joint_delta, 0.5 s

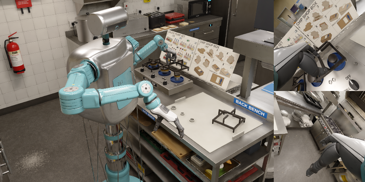R joints 106 63 -104 114 -115 65 -121, 492 -282 319, 0 0 -100, 100 0 0, 96, tips 15 -12 123, 21 106 124, 4 106 125. L joints -31 32 75 114 38 -89 16, 144 677 226, 0 -1 -100, -51 -86 1, 30, tips 15 -17 124, 14 -80 125, 6 -45 63. Torso joints 492. Base. Camera 817 -1127 1006, -43 77 -47, 89 46 -5

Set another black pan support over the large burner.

R499501499499499499499500 L445467626348585591308485t504455483i508547481m500500500
